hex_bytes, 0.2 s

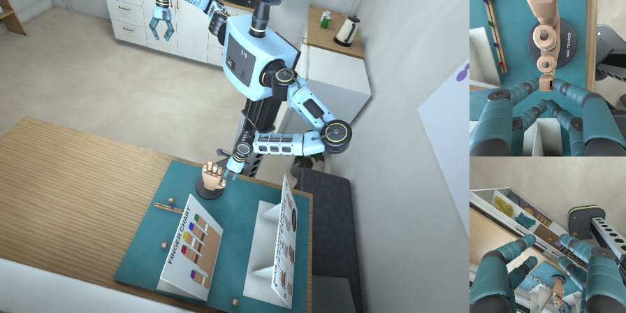R -275 641 1208, -8 98 -20, 90 15 40, 31, tips 19 -24 131, 19 24 131, -19 23 131, -19 -24 131. L 112 874 563, -14 99 -3, 33 8 94, 11, tips 18 12 129, 19 -15 131, -19 -6 131, -19 3 131. Base. Camera 1051, 12 79 60, 99 -15 0

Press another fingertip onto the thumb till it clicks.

8028047FE800800800B778008008008008008008008008008008008007F980E854819800802FFF800800800800800800800800800800800800800800800
